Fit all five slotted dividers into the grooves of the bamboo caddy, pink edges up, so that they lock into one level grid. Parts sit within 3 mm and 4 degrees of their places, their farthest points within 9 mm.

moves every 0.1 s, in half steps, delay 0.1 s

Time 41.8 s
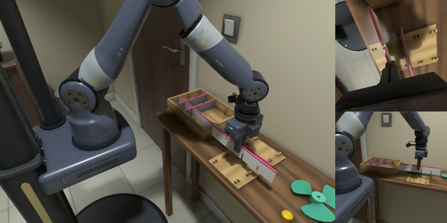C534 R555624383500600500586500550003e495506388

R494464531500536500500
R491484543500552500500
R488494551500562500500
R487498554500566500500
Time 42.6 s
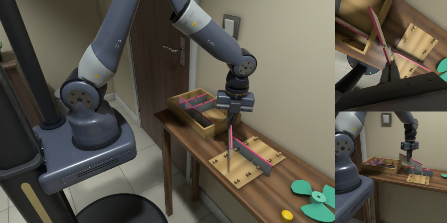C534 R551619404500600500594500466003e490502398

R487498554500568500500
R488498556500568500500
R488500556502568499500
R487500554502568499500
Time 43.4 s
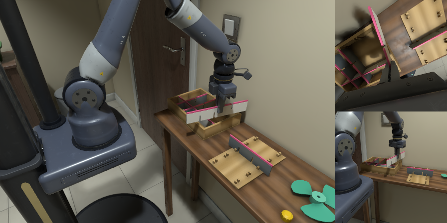C534 R546619429500600500519500402003e488502410

R489500553500566500500
R487500554502566499500
R487498554501566497500
R487498554499568498500
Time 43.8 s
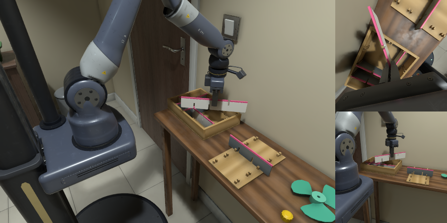C534 R543620441501600500469500405003e487503416

R489500553500568500500
R489504553502566499500
R488510551502564499500
R489514544500556500500
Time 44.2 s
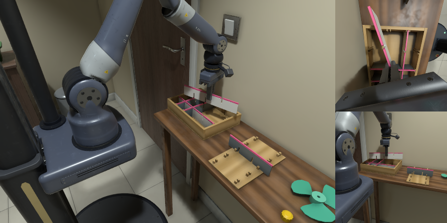C534 R541621453501600500427501432003e487505422

R492514532500540500500
R495510518502524499500
R498504505502512499500
R498500501
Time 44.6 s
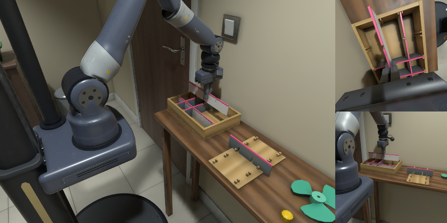C534 R540623458501600500414501449003e488507425

hold
hold
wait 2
R500498496
hold
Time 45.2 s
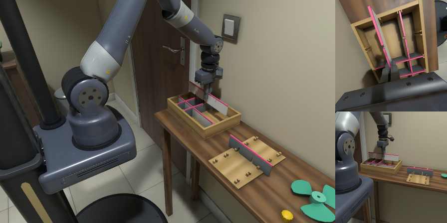C534 R540623458501600500414501449003e488507425

hold
hold
R498506501
R498514501
R498516501
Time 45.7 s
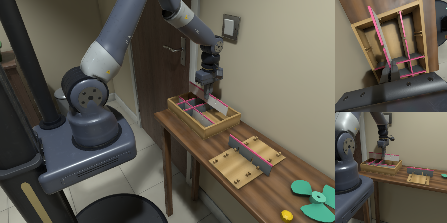C534 R540624459501600500414501449003e488507426

R497512499
R497512499
R499514498
R500520500
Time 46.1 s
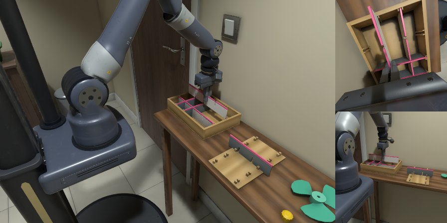C534 R540628459501600500414501449003e490509427

R499526498
R499530498
R499532498
R499532498497500499500
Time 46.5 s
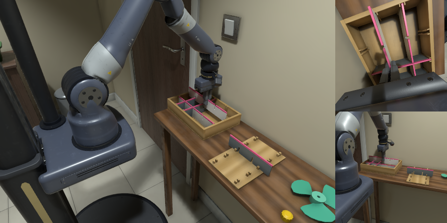C534 R540633459501600501414501449003e492512428

R499532498
R499528498
R499524498
hold
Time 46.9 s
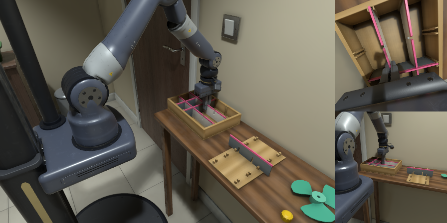C534 R540639459501600500414501449003e495515430

R499506498
hold
hold
R498504496500500500521
R498500496
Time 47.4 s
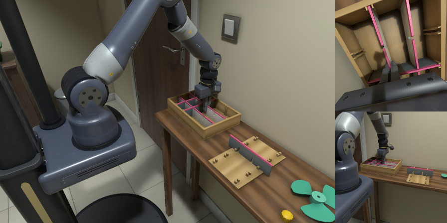C534 R540640459501600501414501449004e495515430

hold
hold
hold
hold
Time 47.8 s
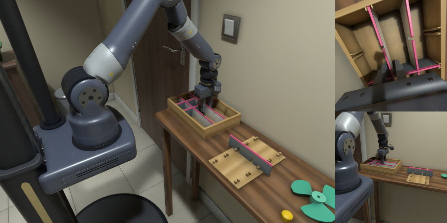C534 R540640459501600500414501449024e495515430

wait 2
R499488498
R499472498
R500452496
R503438492
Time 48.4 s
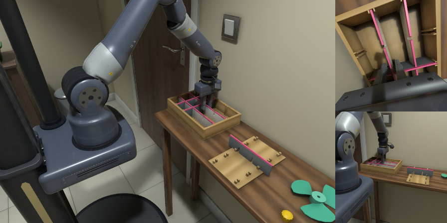C534 R540634458501600500414501449024e492512428

R509444476
R515462456
R523480430
R531494414500498500500
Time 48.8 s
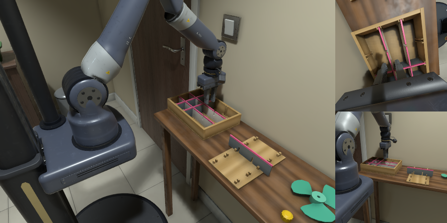C534 R543625449501600501414501449024e490507421

R534500406
R535500403
R535498403
R535498403
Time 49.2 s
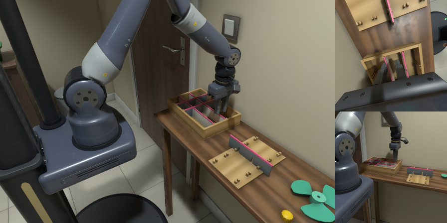C534 R552625428501600501414501448024e494506410

R535500403500498500500
R536500400
R535500403
R535500403497498499500
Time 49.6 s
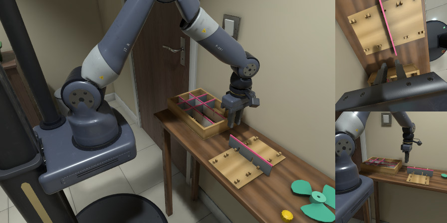C534 R560625406501600501415501448024e498508399

R532500411
R528502421
R521502444500500500500
R512500468
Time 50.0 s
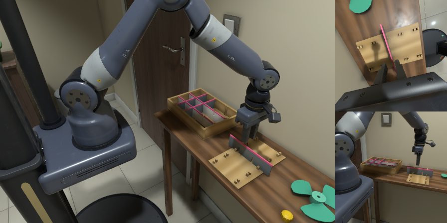C534 R566626389501600500415501447024e502512391

R505498487
hold
R497500499
hold
hold
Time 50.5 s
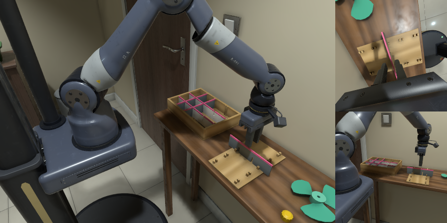C534 R567626387501600500415501447024e502512390

hold
R498498501
R499498503
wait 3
R496516500
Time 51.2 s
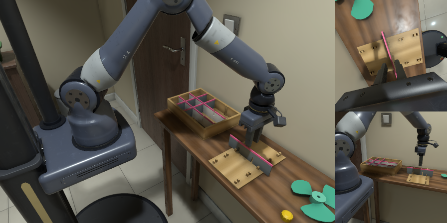C534 R567626388501600500415501447024e502512390

R496536502
R498546501
R498548501
R498538501
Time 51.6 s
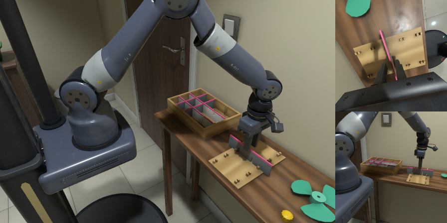C534 R567634388501600500415501447024e507517390

R498526501
R497512499
R497502499
hold
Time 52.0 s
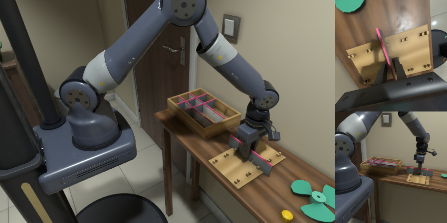C534 R566639388501600500415501447024e508519390

hold
R500498500502500499476
hold
hold
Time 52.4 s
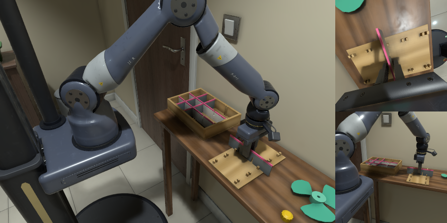C534 R567639388501600501415501447009e508519390

hold
hold
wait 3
R497488499
R497472499
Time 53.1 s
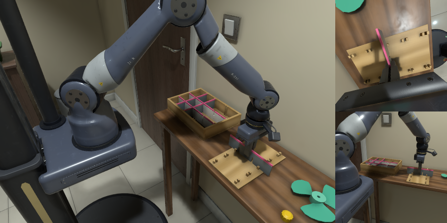C534 R567639388501600501415501447003e508518390

R497448499
R498432501500498500500
R496428511500492500500
R488436523500482500500
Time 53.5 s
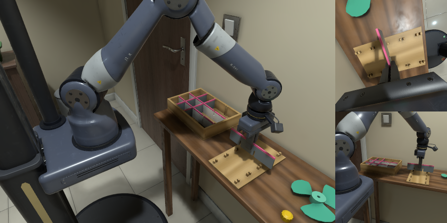C534 R566627388501600501416502446003e502511391

R479458542500466500500
R472480561500452500500
R467494574498442501500
R465498579500438500500
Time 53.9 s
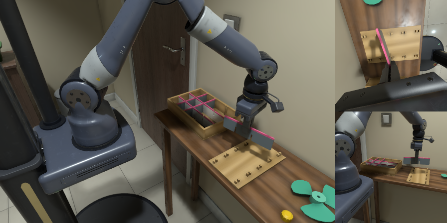C534 R562619399501600501435501424003e496506397

R464498580500436500500
R462498581500436500500
R462500581500436500500
R464500580500436500500
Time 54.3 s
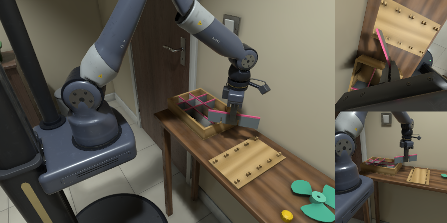C534 R554619417501600500479500402003e492504405

R464500580500436500500
R464504580500436500500
R466512575501440502500
R471516563501450502500
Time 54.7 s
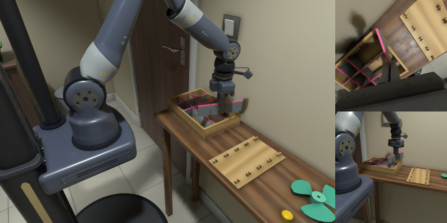C534 R546620435501600500528499404003e489503414

R478512545503464501500
R485508526503476501500
R494504511
R497500503
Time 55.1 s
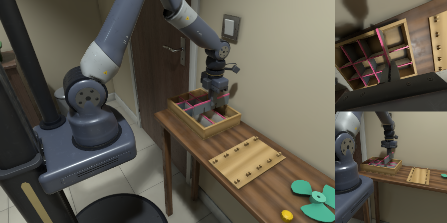C534 R542623444500600501551500414003e489504418

hold
R499498498
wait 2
R501498497
hold
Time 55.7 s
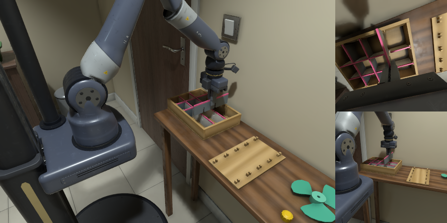C534 R542623444500600501550501414003e489504418

hold
hold
R499508498
R499516498
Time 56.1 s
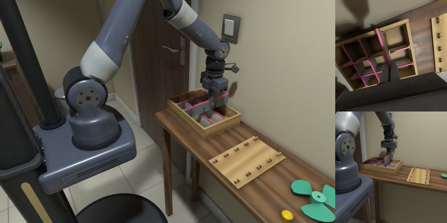C534 R542624444500600501550501414003e489505418

R499516498
R499514498
R499514498
R499514498
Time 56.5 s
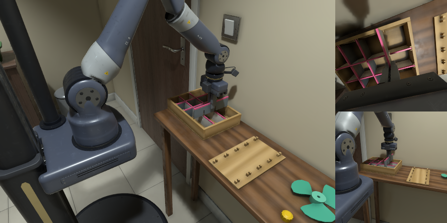C534 R542628444500600501550501414003e491507419

R499520498
R499526498
R499530498
R499532498
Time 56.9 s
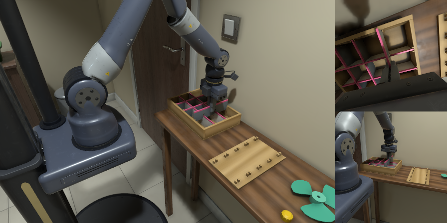C534 R542632444500600501550501414003e493509420

R499534498
R499532498
R499528498
R499524498
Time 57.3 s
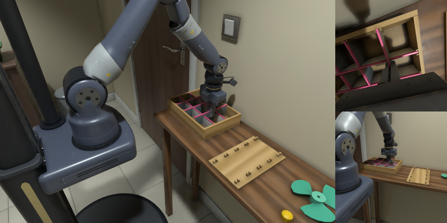C534 R542639444501600501550501414003e497512421

R499516498
hold
hold
R499504498500500500521
R499502498
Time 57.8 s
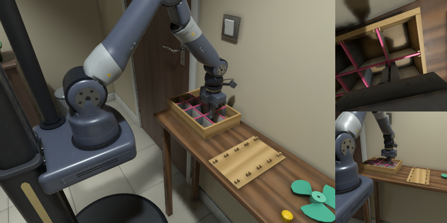C534 R542640444500600501550501414004e497513422

R499498498
hold
hold
hold
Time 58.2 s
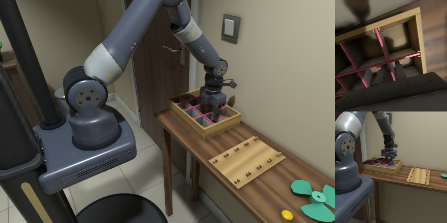C534 R542640444500600501550501414024e497513422

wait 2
R499488498
R499472498
R499450498
R497430497
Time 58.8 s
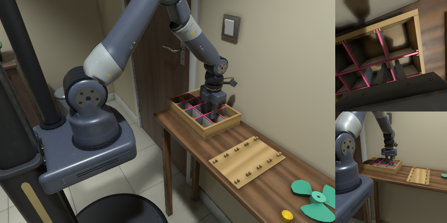C534 R542636444500600501550501414024e494510420

R485420491
R472416486
R458416479
R450424476
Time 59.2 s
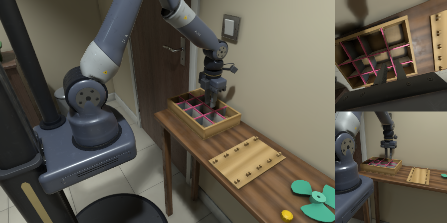C534 R538618442501600501550501414024e482499414

R461444480
R479466487
R493484494
hold
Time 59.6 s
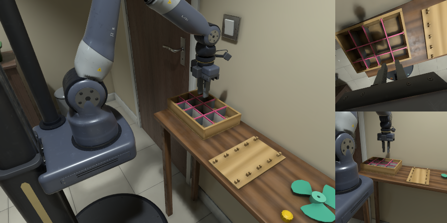C534 R531607439501600501550501414024e473494410

hold
hold
hold
hold
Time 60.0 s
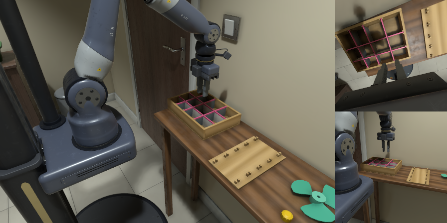C534 R531607439500600501550501414024e473494410

hold
hold
hold
hold
